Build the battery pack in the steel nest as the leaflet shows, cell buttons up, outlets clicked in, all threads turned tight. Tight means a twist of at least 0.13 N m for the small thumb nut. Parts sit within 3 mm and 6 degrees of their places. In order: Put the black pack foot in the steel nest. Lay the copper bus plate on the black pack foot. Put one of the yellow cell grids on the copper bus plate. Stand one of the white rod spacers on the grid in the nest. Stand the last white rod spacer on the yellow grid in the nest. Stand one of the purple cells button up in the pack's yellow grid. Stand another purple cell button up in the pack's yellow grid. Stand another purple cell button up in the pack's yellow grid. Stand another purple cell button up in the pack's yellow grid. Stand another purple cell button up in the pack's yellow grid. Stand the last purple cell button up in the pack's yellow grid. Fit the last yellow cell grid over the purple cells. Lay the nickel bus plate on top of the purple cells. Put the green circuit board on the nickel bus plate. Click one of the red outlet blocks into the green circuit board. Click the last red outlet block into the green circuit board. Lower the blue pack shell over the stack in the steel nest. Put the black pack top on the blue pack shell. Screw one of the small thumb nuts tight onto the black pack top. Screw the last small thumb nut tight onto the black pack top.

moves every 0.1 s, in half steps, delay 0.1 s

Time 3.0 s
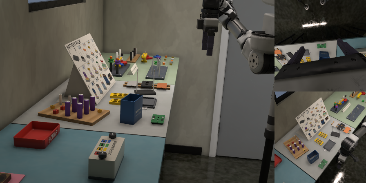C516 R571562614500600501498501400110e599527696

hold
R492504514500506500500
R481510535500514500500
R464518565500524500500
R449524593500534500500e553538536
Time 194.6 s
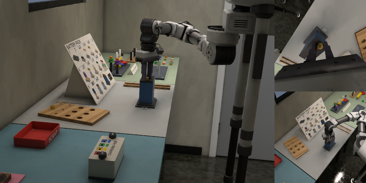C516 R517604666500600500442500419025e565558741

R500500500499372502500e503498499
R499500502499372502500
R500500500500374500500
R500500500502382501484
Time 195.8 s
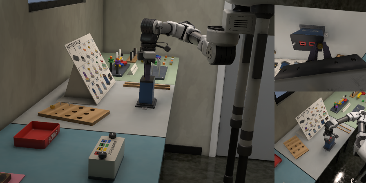C516 R517604666500600500504500400018e566557741

R500500500500626500500
R500500500500626500500
R500500500498626499500
R500500500498628499500
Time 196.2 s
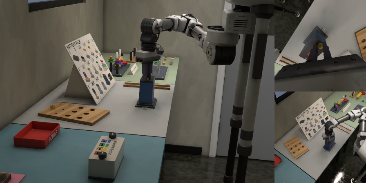C516 R517604666500600500425500434018e569548740

R500500500500628500500
R500500500500626500500e508466490
R500500500500626500500e503484495
R500500500500626500500e496510503
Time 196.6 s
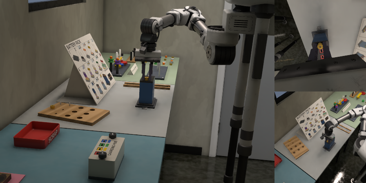C516 R517604666500600500401500517018e571539739

R500500500498626499500e502502501
R500500500498626499500e499508502
R500500500500626500500e501492498
R500500500500626500500e498498499
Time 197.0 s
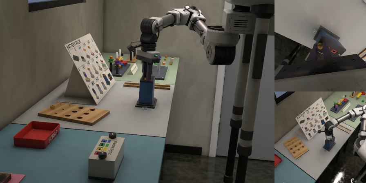C516 R517604666500600500451500587018e571539739

R500500500500628500500e501494498
R500500500498628499500e497510501
R500500500498626499500e501498498
R500500500498626499500e499508502
